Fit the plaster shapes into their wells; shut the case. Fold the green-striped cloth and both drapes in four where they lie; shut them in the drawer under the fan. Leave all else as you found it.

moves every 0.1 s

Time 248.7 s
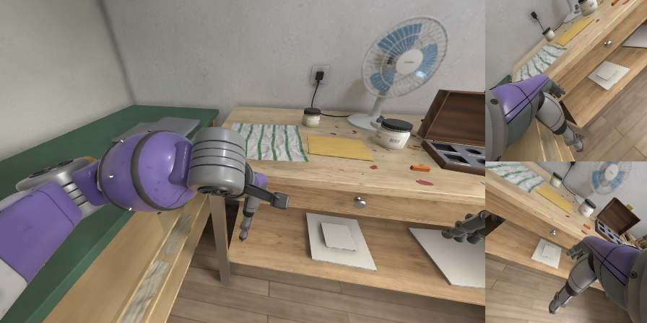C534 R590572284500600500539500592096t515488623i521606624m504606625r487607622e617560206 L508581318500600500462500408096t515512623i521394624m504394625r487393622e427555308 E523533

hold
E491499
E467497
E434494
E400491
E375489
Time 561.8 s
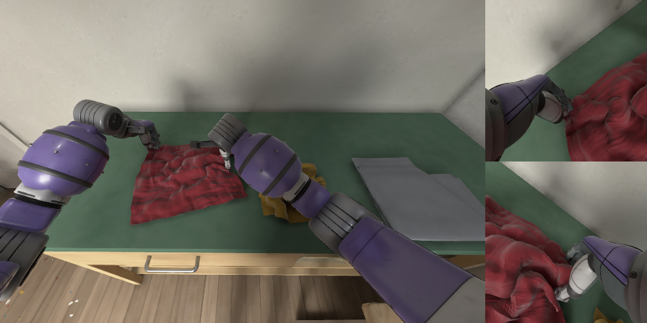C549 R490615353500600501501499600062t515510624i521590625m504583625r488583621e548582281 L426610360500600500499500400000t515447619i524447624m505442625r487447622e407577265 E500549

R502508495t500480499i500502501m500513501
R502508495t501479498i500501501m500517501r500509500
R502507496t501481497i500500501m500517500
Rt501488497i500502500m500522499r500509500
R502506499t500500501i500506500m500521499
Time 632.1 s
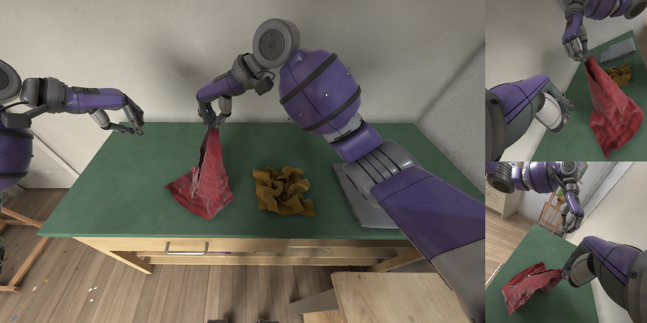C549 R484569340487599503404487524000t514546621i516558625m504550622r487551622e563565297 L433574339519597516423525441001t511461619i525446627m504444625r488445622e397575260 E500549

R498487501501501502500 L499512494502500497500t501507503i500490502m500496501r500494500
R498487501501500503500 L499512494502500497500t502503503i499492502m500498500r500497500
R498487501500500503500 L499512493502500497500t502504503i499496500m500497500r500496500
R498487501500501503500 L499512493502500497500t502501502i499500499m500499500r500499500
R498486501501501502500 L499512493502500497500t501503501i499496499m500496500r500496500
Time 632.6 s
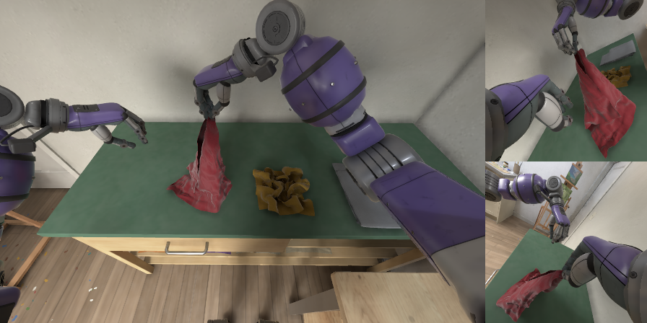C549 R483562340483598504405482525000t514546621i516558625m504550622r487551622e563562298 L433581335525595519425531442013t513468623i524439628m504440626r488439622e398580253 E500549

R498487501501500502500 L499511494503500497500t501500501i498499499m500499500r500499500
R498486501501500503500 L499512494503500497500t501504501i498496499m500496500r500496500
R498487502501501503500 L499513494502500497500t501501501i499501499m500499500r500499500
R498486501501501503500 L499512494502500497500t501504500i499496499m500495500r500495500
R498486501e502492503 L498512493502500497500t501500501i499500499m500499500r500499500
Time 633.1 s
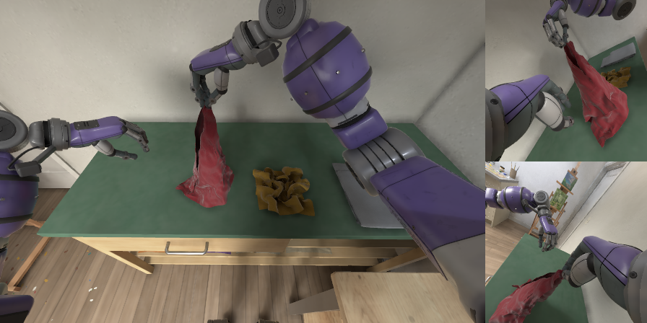C549 R482555341478597506406477525000t514546621i516558625m504550622r487551622e562560300 L433587332530592524427538443021t514471624i521435626m504435625r487435622e400585246 E500549

R498487501500500502500e503491503 L499512493502500497500t501504500i499495499m500495500r500495500
R498487502501501503500 L499512494502500497500t501500501i500500499m500499500r500499500
R498487501501501503500 L499512494502500497500t500505500i500495500m500495500r500495500
R498487501501500503500 L498512493502500497500t500501500i500499500m500499500r500499500
R498488501500500502500 L499511493502500497500t500505500i500495500m500495500r500496500
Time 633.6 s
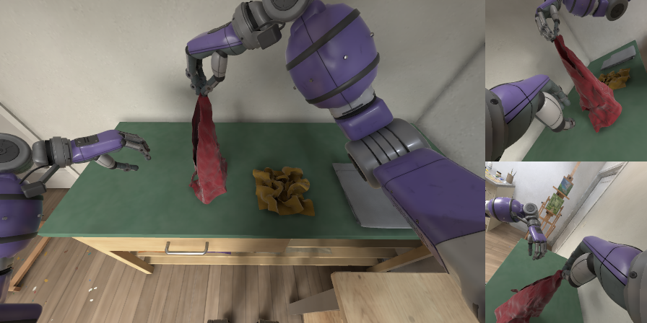C549 R481548342474596507407473526000t514546621i516558625m504550622r487551622e562556301 L432593329535590527429545445028t515475624i521432625m504431626r487431622e404590239 E500549

R498489501500501502500e502492502 L499510495502500497500t500501500i500499500m501500500r500500499
R499492501e504492502 L499507496502500498500t500504500i500497500m501497500r500497500
R500494501501500501500 L500505497i500498500m500498500
R499496501 L500503498
R499498500500500501500 L500502500500500499500
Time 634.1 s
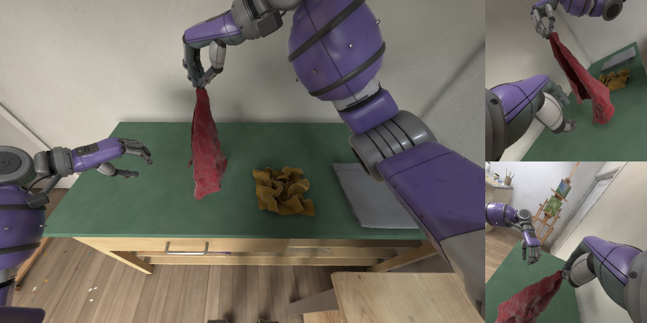C549 R480545342472596508408471526000t514546621i516558625m504550622r487551622e562553302 L432596327537588530431548446035t515478624i521428625m504428626r487428622e406592236 E500549

L500501500
L500500500500500500500
hold
hold
hold
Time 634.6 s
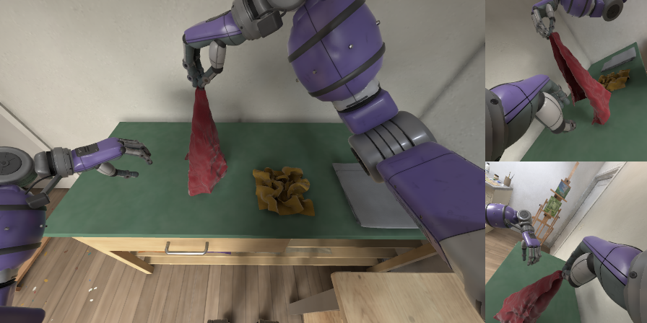C549 R480545342472596508408470526000t514546621i516558625m504550622r487551622e562553302 L432596327538588530431548446036t515479624i521428625m504428626r487428622e406592236 E500549

hold
hold
hold
hold
hold
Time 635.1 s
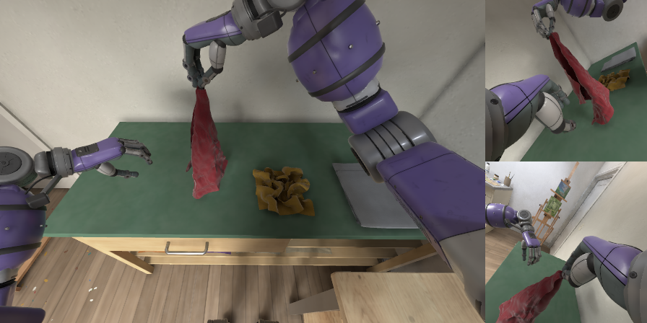C549 R480545342472596508408470526000t514546621i516558625m504550622r487551622e562553302 L432596327538588530431548446036t515479624i521428625m504428626r487428622e406592236 E500549

hold
hold
hold
hold
hold
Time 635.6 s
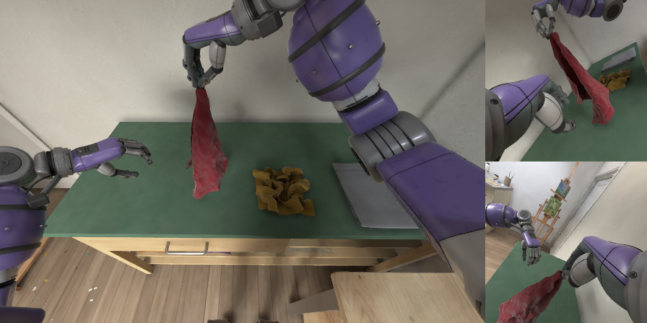C549 R480545342472596508408470526000t514546621i516558625m504550622r487551622e562553302 L432596327538588530431548446036t515479624i521428625m504428626r487428622e406592236 E500549

hold
hold
hold
hold
hold
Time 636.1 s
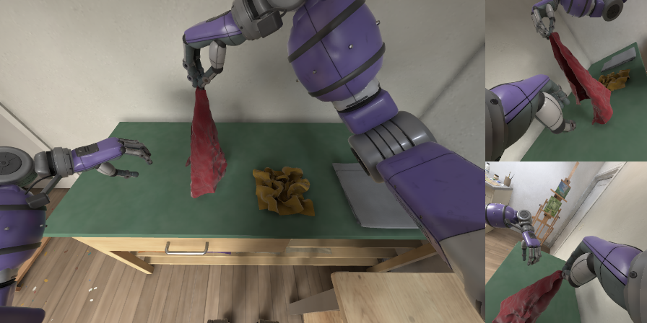C549 R480545342472596508408470526000t514546621i516558625m504550622r487551622e562553302 L432596327538588530431548446036t515479624i521428625m504428626r487428622e406592236 E500549

hold
hold
hold
hold
hold
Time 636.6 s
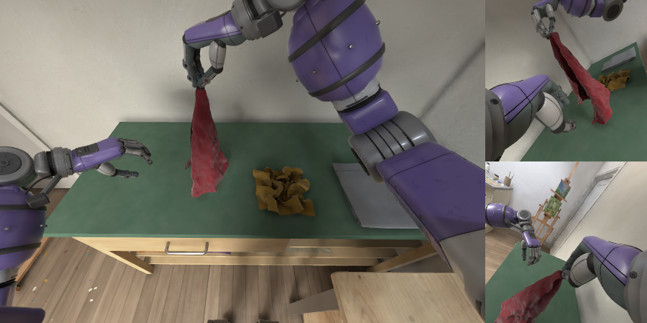C549 R480545342472596508408470526000t514546621i516558625m504550622r487551622e562553302 L432596327538588530431548446036t515479624i521428625m504428626r487428622e406592236 E500549

hold
hold
hold
hold
hold
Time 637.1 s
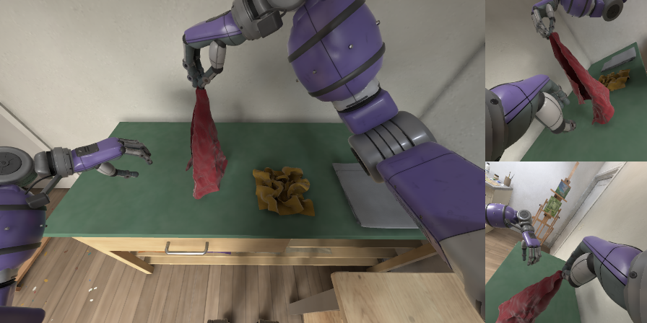C549 R480545342472596508408470526000t514546621i516558625m504550622r487551622e562553302 L432596327538588530431548446036t515479624i521428625m504428626r487428622e406592236 E500549

hold
hold
hold
hold
hold
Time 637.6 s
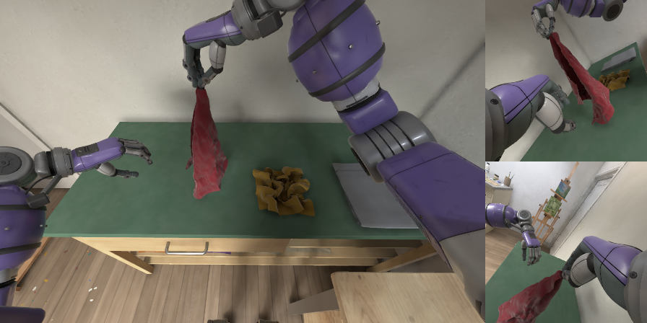C549 R480545342472596508408470526000t514546621i516558625m504550622r487551622e562553302 L432596327538588530431548446036t515479624i521428625m504428626r487428622e406592236 E500549

hold
hold
hold
hold
hold
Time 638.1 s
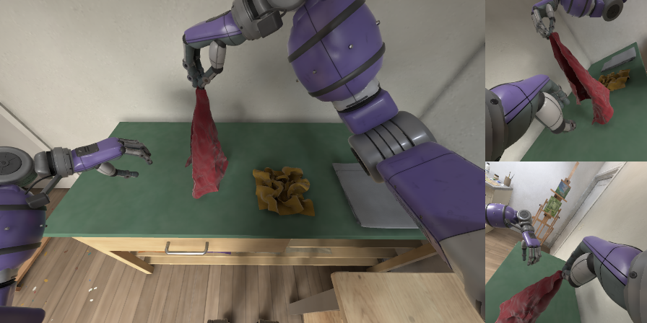C549 R480545342472596508408470526000t514546621i516558625m504550622r487551622e562553302 L432596327538588530431548446036t515479624i521428625m504428626r487428622e406592236 E500549

hold
hold
hold
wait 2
L501501500499498497500
L501502501498495494500
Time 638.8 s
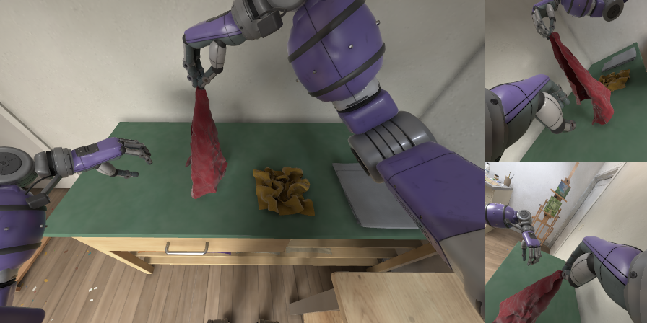C549 R480545342472596508408470526000t514546621i516558625m504550622r487551622e562553302 L432596327539587529432549445036t515479624i521428625m504428626r487428622e406592235 E500549

L502503502496493491500
L503503502495491489500t500499500i500501500m500501500
L503504502495490488500
L503504502495490488500i500499500r500501500
L503504501495490489500i500501500
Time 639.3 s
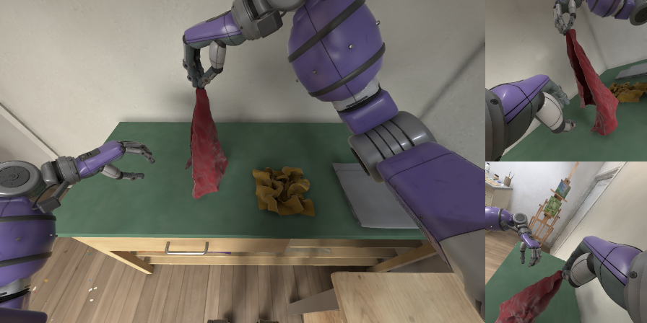C549 R480545342472596508408470526000t514546621i516558625m504550622r487551622e562553302 L434598328551581529452555432034t515478624i521428625m504429626r487428622e412596232 E500549

L503504501495490488500i500499500m500501500
L502504502495490488500i500501500
L502505502495490488500t500499500i500501500
L503505501495490488500
L503505501495490488500i500501500r500501500
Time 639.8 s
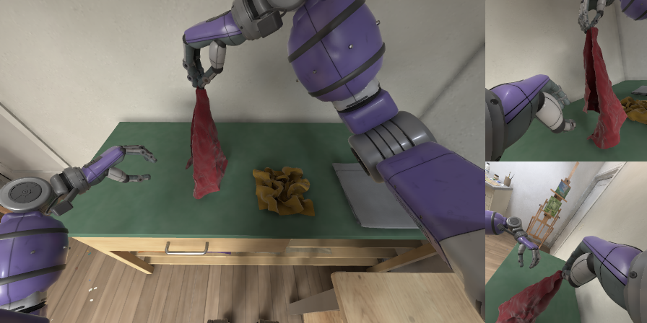C549 R480545342472596508408470526000t514546621i516558625m504550622r487551622e562553302 L436600329562572532478555420033t515477624i521429625m504429626r487429622e419600228 E500549

L503504502495491488500i500501500
L503504502495491489500i500499500m500501500
L504504501495490489500t500499500i500501500
L504504501495490488500i500499500
L503504501495490488500t500495499i500503499m500501499
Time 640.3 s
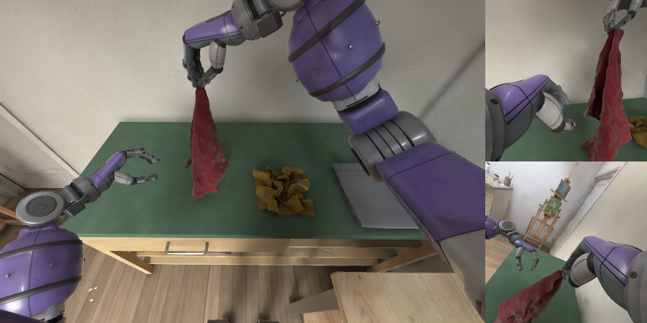C549 R480545342472596508408470526000t514546621i516558625m504550622r487551622e562553302 L438601330570560538505549413031t515476624i521430625m504430625r487430622e426604224 E500549

L503505501495490488500t500499500i500501500m500501500r500501500
L504505501495490488500
L504504501495491489500e513503492
L504504501495491489500i500501500e506500489
L504505501495490488500r500501500e502499487
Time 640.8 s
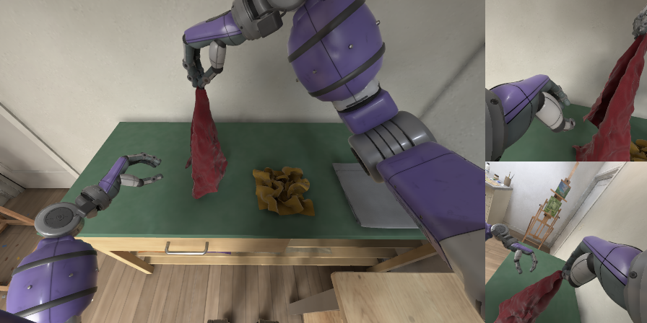C549 R480545342472596508408470526000t514546621i516558625m504550622r487551622e562553302 L440603331574549546530537412029t515475624i521431625m504431625r488430622e433605220 E500549

L506505502495490488500e502499488
L508505502495491489500e503499490
L511504503497494493500t500499500e503499493
L512504503499497497500e501500497
L512504503e499500499
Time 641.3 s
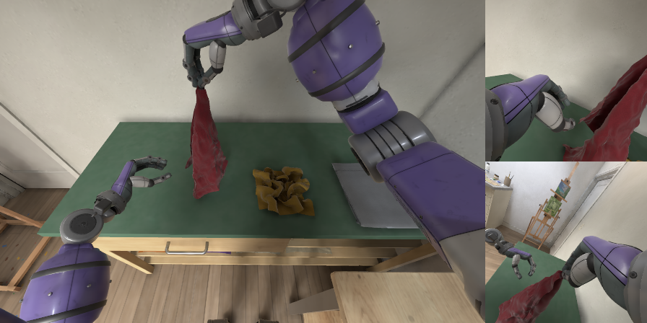C549 R480545342472596508408470526000t514546621i516558625m504550622r487551622e562553302 L444605333575540552546525415028t515475624i521431625m504431625r488431622e434605215 E500549

L512504503e499500500
R500498500 L510502502
L507503502
L504501501
hold
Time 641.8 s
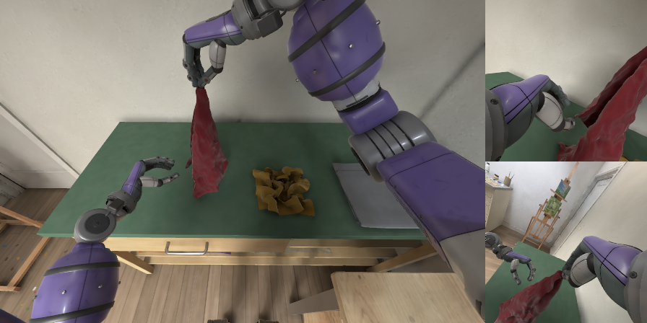C549 R480545342472596508408470526000t514546621i516558625m504550622r487551622e562553302 L449607334575540553546526415028t515474624i521431625m504431625r488431622e435605215 E500549

hold
hold
L507499501e497499500
L515499503499501499500e495499501
L516500505e500501504
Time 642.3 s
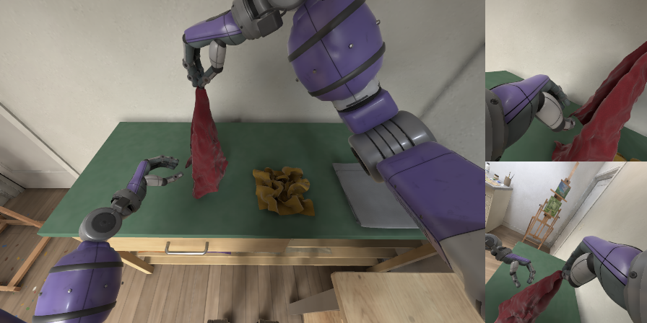C549 R480545342472596508408470526000t514546621i516558625m504550622r487551622e562553302 L453606334576540552546524414028t515474624i521432625m504431625r488431622e434605215 E500549

L513501508e506503507
L512502510e505502509
L511502511e501501509
L508503510e499501509
L506503509e498501509
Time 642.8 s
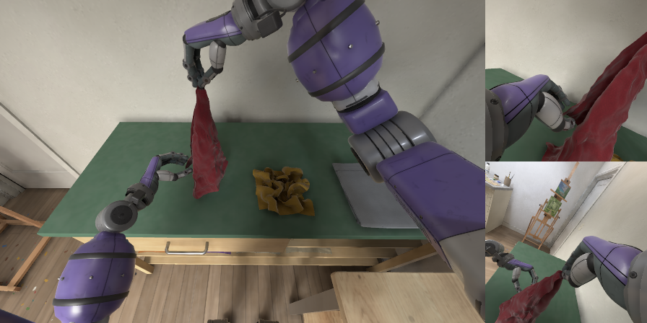C549 R480545342472596508408471526000t514546621i516558625m504550622r487551622e562553302 L458608340576540552545524414028t515474624i521432625m504431625r488431622e436606220 E500549

L505502509e500501509
L505502509e502501508
L504502507
L503502505
hold
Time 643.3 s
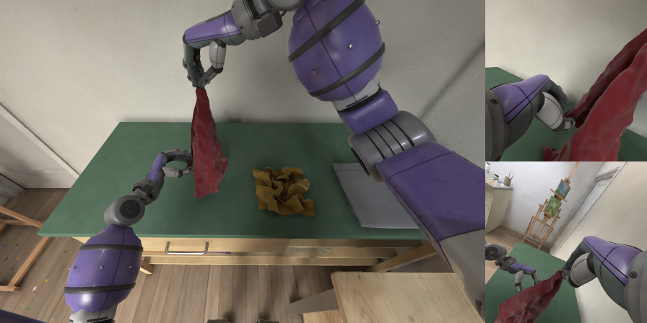C549 R480545342472596508408470526000t514546621i516558625m504550622r487551622e562553302 L460609343576540552545524414028t515474624i521432625m504431625r488431622e436606224 E500549

hold
hold
Li500501500m500501500r500503500
Lt501492498i500503499m500503499r500505500
Lt500498500i500501500m500503500r500502500
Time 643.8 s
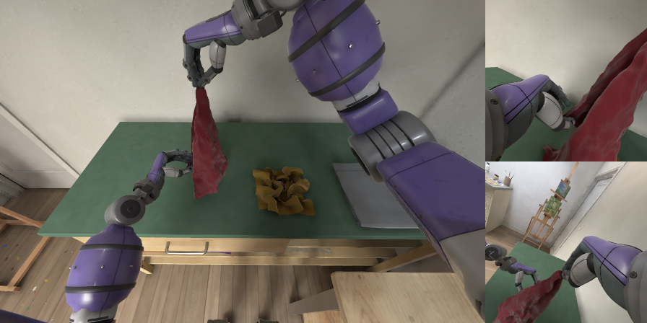C549 R480545342472596508408470526000t514546621i516558625m504550622r487551622e562553302 L460609343576540552546524414023t516471624i521433625m504433625r488435622e436606224 E500549

Lt500495499i500502500m500502500r500503500
Lt501487497i500507499m500504499r500502500
Lt500501500i500499500m500501500r500499500
Lt500495499i500502499m500503499r500501500
Lt499506502i500499501m500501501
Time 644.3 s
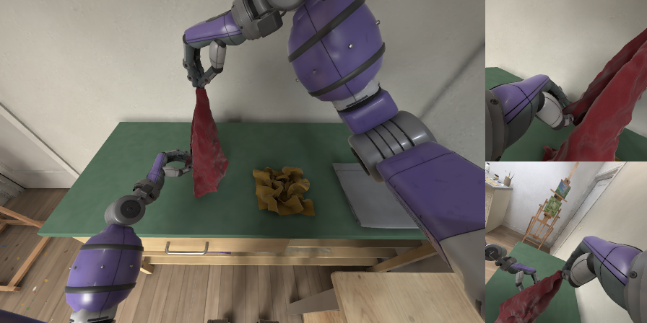C549 R480545342472596508408470526000t514546621i516558625m504550622r487551622e562553302 L460609343576540552546524414015t516466623i521436624m504436625r488436622e436606224 E500549

Lt500498500i500502500m500501500r500504500
Lt501487496i500508499m500504499
Lt500502501i500500501m500501500r500500499
Lt500499500i500501500m500501500r500499500
Lt500495499i500503499m500503500r500501500
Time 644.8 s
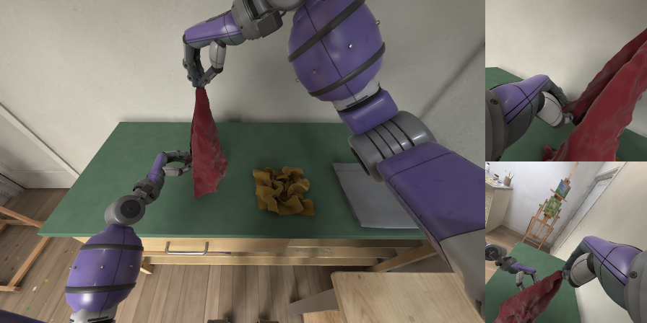C549 R480545342472596508408470526000t514546621i516558625m504550622r487551622e562553302 L460609343576540552546524414010t516464623i521439625m504439625r488438621e436606224 E500549

Lt500503501i500501500m500499500
Lt501493498i500506499m500502499
Lt499506502i500498501m500500501r500501500
Lt499501502i500502501m500503501r500504500
Lt499503502i500501501m500503501
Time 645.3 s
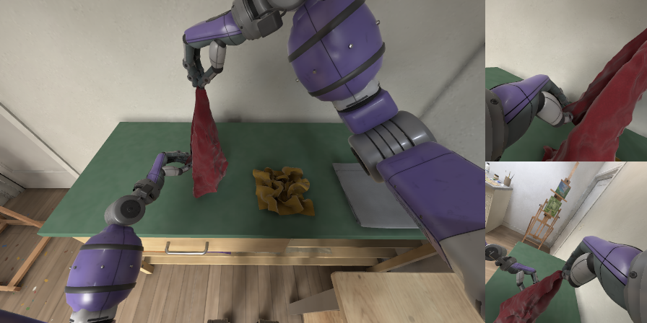C549 R480545342472596508408470526000t514546621i516558625m504550622r487551622e562553302 L460609343576540552545524414007t515463624i521441625m504441625r488442622e436606224 E500549

Lt500496499i500503499m500502499r500505500
Lt502485495i500509497m500505498r500505500
Lt500496500i500504500m500505500
Li500501502m500503501r500505500
Lt499506502i500497501m500503501r500505500
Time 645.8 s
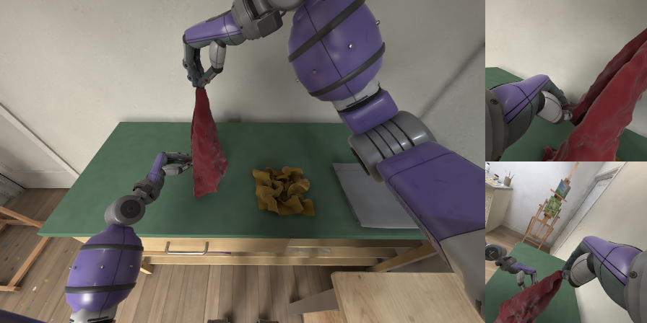C549 R480545342472596508408470526000t514546621i516558625m504550622r487551622e562553302 L460609343576540552545524414000t515459624i521445626m504446625r487448622e436606224 E500549

Lm500505500r500505500
Lt500504500m500505500r500504500
Lm500505500
Lt502486495i499508497m500502498r500500499
Lt503474490i499515494m501504496r500499500
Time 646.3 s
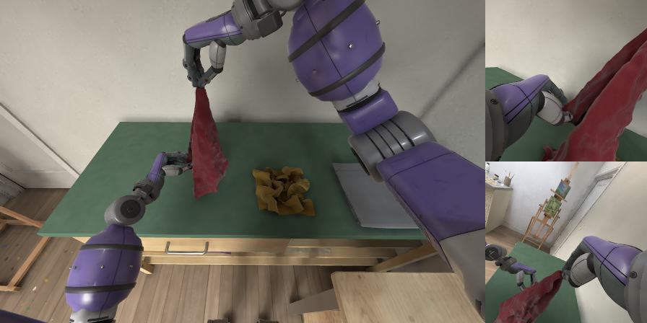C549 R480545342472596508408470526000t514546621i516558625m504550622r487551622e562553302 L460609343576540552545524414000t516459623i521446624m504451625r487453621e436606224 E500549

Lt504467484i499519492m501506495
hold
Lt503473486i496516493
Li492513494
hold
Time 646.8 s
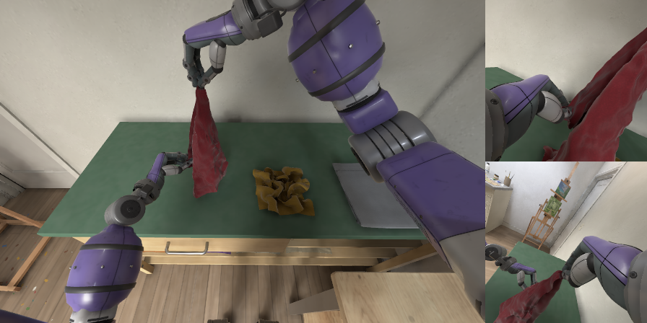C549 R480545342472596508408470526000t514546621i516558625m504550622r487551622e562553302 L460609343576540552545524414000t517454622i520445625m504453623r487452622e436606224 E500549

Li500518492
hold
hold
hold
hold
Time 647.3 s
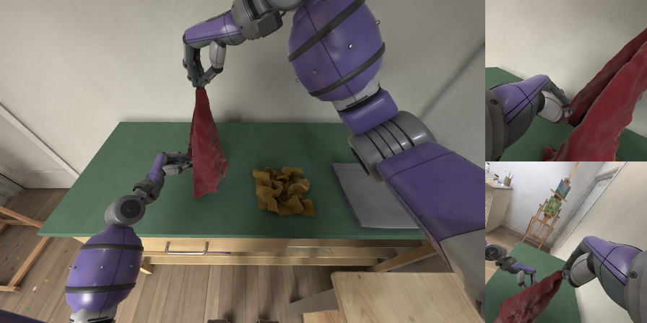C549 R480545342472596508408470526000t514546621i516558625m504550622r487551622e562553302 L460609343576540552545524414000t518454622i523445625m504453623r487452622e436606224 E500549

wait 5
R501501500 L496499500500500502500
R501502499 L491497500500501504500
R501503499500500499500 L488495500499501505500
R501503499 L488494499499501506500
R502503499500500499500 L488494499499502507500
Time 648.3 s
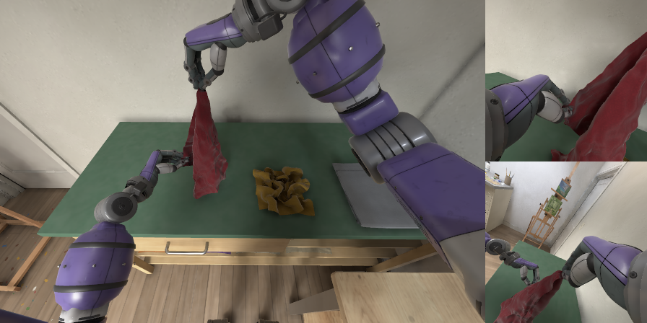C549 R480546342472596508408471526000t514546621i516558625m504550622r487551622e563554302 L456607343573546550543527414000t518454622i523445625m504453623r487452622e433606225 E500549

R502504499 L487493499499502507500r500501500
R502504499499500499500 L486491499499502507500
R502505499 L486491499499502508500
R502505499500500499500 L486490499499502508500
R502505499500500499500 L486489498499502508500
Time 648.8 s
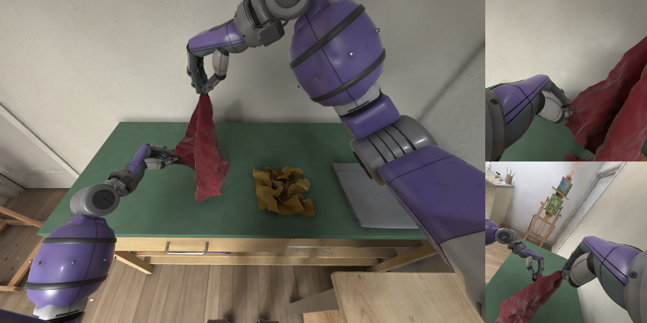C549 R482548341474596507407473526000t514546621i516558625m504550622r487551622e564555301 L449603342568556547535531412000t518454622i523445625m504453623r487453622e425603226 E500549

R503505498500500498500 L486488498499502509500
R503505498 L486487499499502510500
R502505499499500499500 L487486499499502510500
R502505499499500499500 L487487499499503509500
R502506498500500498500 L487487499499503510500
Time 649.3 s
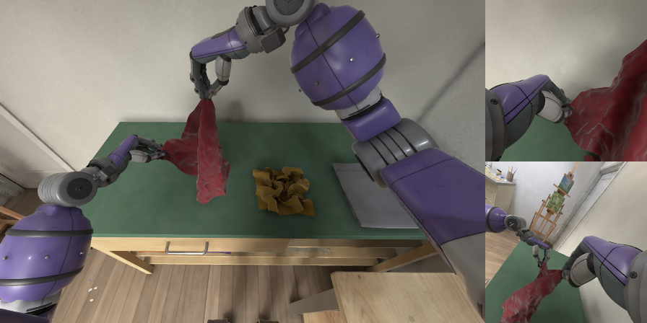C549 R483551341476597506407475527000t514546621i516558625m504550622r487551622e565556301 L441597341559568543526534410000t518453622i523445625m504453623r487453622e415598229 E500549

R503506498 L486486498499503510500
R503505499500500499500 L487486498498502510500
R503505499499500499500 L488485498498502510500
R503506499499500498500 L489484499499503510500
R503506498 L489484499499503510500
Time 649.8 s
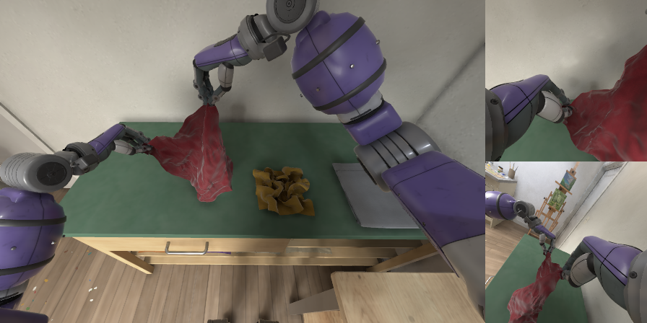C549 R484554340479598506406478527000t514546621i516558625m504550622r487551622e566557300 L434589340547579539515536408000t518453622i523445625m504453623r487453622e405592232 E500549

R502505498500500499500 L490483498499503510500
R502505498500500499500 L492483498499502510500
R503505499499500498500 L493482499499502510500
R503506499 L494483499498503510500
R502505499500500499500 L495483498498503510500
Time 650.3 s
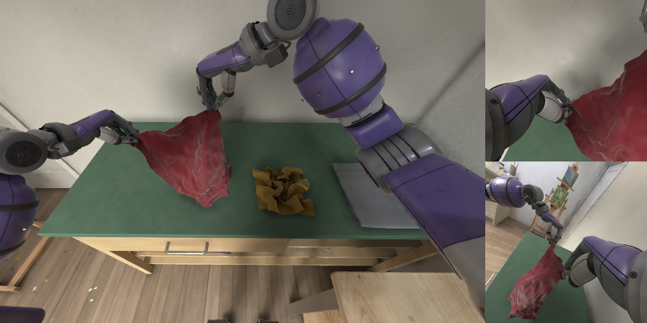C549 R486557339481598505406481527000t514546621i516558625m504550622r487551622e567558299 L429581340533588535504535407000t518453622i523445626m504453623r487453622e397584237 E500549

R502505498500500499500 L496483498499502510500
R502505498 L497483499499502509500
R503505499500500499500 L497483499499502509500e491486511
R503505499500500498500 L498483499499502508500
R502505499 L499484499499502508500
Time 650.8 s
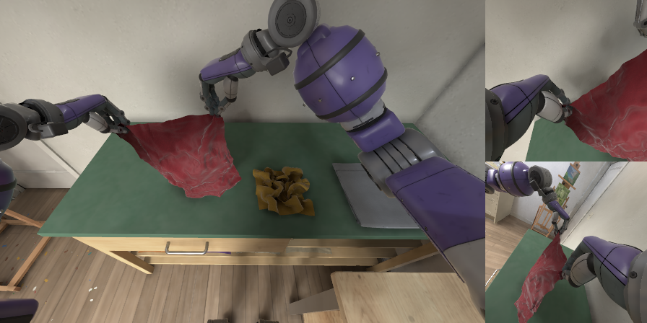C549 R487559338483598505405483527000t514546621i516558625m504550622r487551622e568559298 L427572339519593532495534406000t518453622i523445626m504453623r487453622e391576242 E500549

R502505499499500499500 L500486499499502508500
R502504499 L501486499499502507500
R502503499 L502486499499502506500
R501503499500500499500 L502488498499502506500
R501502499 L502490499499502505500
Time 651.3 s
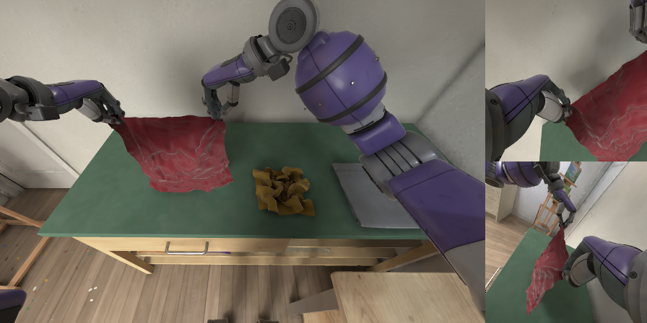C549 R488562338485599504405484527000t514546621i516558625m504550622r487551622e569560298 L427565338508595530488531406000t518453622i523445626m504453623r487453622e387568247 E500549

R501502499 L501491499499501505500
L501495499
hold
L500500500
hold
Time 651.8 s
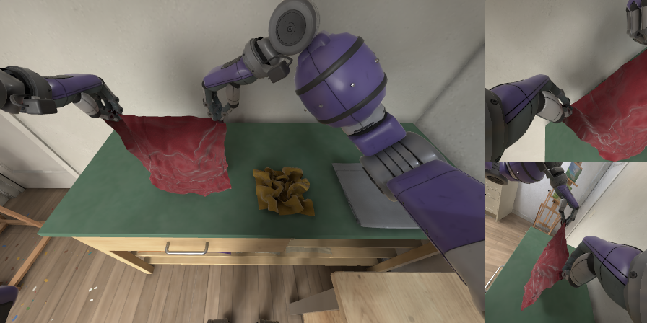C549 R489562337485599504405485527000t514547621i516558625m504550622r487551622e569560298 L427562338504596529485529406000t518453622i523445626m504453623r487453622e387566249 E500549

hold
hold
hold
hold
hold
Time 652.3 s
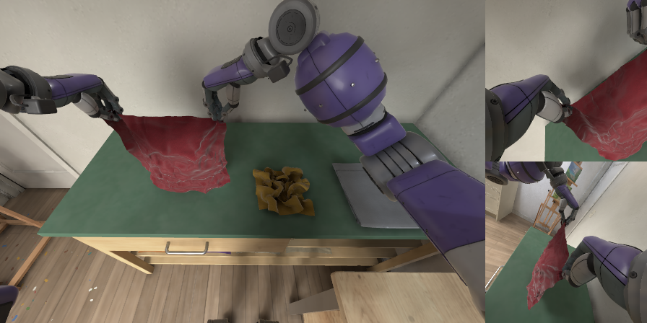C549 R489562337485599504405485527000t514547621i516558625m504550622r487551622e569560298 L427562338504596529485529406000t518453622i523445626m504453623r487453622e387566249 E500549

hold
hold
hold
hold
hold
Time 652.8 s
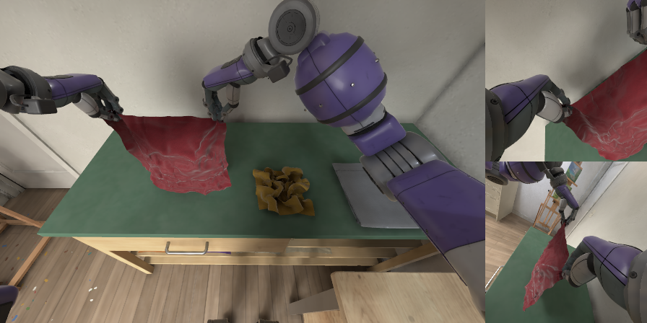C549 R489562337485599504405485527000t514547621i516558625m504550622r487551622e569560298 L427562338505596529485529406000t518453622i523445626m504453623r487453622e387566249 E500549

hold
hold
hold
hold
hold
hold
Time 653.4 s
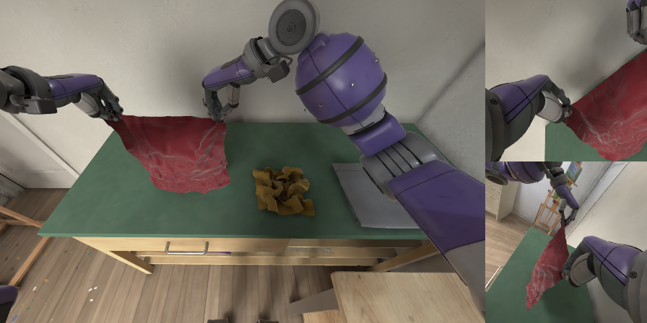C549 R489562337485599504405485527000t514547621i516558625m504550622r487551622e569560298 L427562338505596529485529406000t518453622i523445626m504453623r487453622e387566249 E500549

R500501495 L500500496
R500501491 L500501491
R500502486 L499502486
R500503483499500499500 L499503483501501500500
R500506482 L499505483
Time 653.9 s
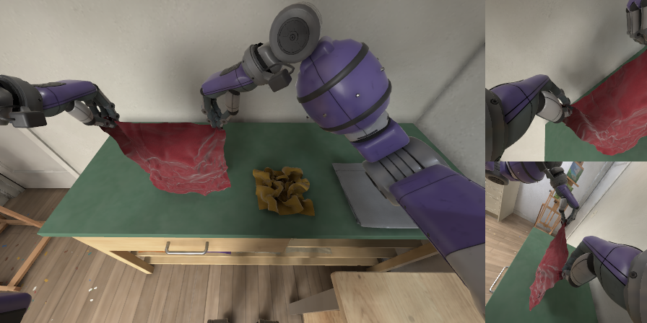C549 R489563331486599504405485527000t514547621i516558625m504550622r487551622e571562297 L427563331505595530485530406000t518453622i523445626m504453623r487453622e386567244 E500549

R500507484 L499508484
R500509488 L500510488
R500511492 L500511492
R500513497500500500500 L500512498
R500514502 L500513502
